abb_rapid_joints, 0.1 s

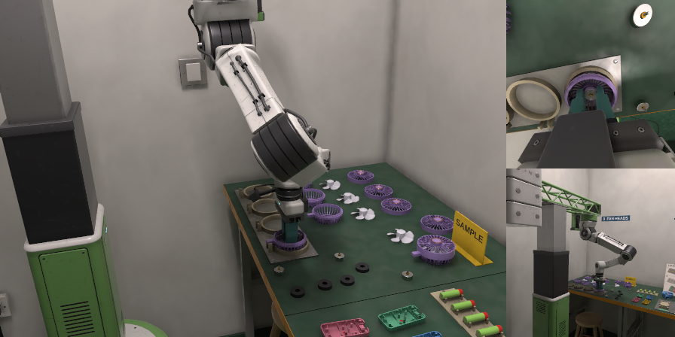R joints 89 73 -143 135 -143 71 -116, 452 -58 29, 0 0 -100, -1 -100 0, 23. Torso joints 530. Base. Camera 129 -1095 672, 20 90 -38, 97 -24 -4
MoveAbsJ [89.4,72.6,-143.1,134.5,-142.6,70.6,-116.0], vmax, fine, tool0;
g_MoveTo 22.9;
Set_torso [529.7];
Set_base [0.0,0.0,0.0];

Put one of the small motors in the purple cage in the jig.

MoveAbsJ [89.3,72.7,-143.0,134.4,-142.5,70.5,-116.1], vmax, fine, tool0;
g_MoveTo 37.9;
Set_base [0.1,0.0,0.0];
